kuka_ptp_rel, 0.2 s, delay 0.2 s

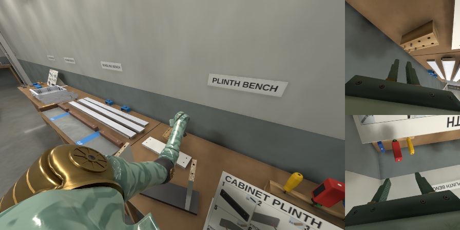R joints 42 29 -13 127 79 -113 52, 526 -194 354, 75 35 -57, -42 91 1, 66. L joints 42 8 28 71 -12 -78 53, 580 573 137, 37 64 -68, -87 49 -1, 20. Torso joints 387. Base. Head 49 31. Camera 109 68 627, 57 65 -51, 75 -66 0

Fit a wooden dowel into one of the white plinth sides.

L: PTP_REL {A1 1.99, A2 1.83, A3 -0.95, A4 -5.94, A5 -0.87, A6 3.54, A7 0.76}
